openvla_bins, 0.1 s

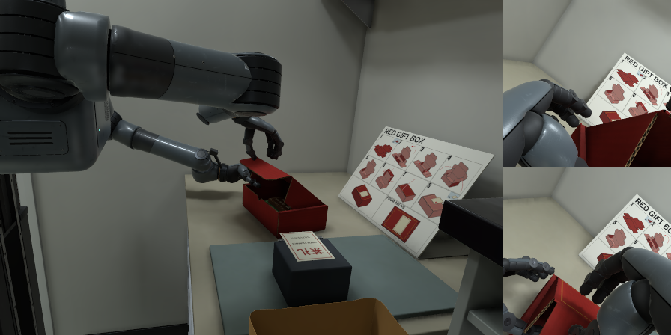R 28 -39 985, 4 94 34, 91 -17 38, 38, tips 19 25 122, 27 80 125, 6 81 125, -16 81 121. L 49 38 1073, 77 40 -49, -63 33 -71, 83, tips 15 3 123, 28 -97 125, 6 -96 125, -17 -97 121. Base. Camera 1275, 5 -96 -27

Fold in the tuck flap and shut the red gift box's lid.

131 132 131 130 129 125 163 127 125 128 128 128 128 128 128 128 128 128 128 128 128 128 128 128 128 221 128 128 128 128 128 128 128 128 128 128 128 128 128 128 128
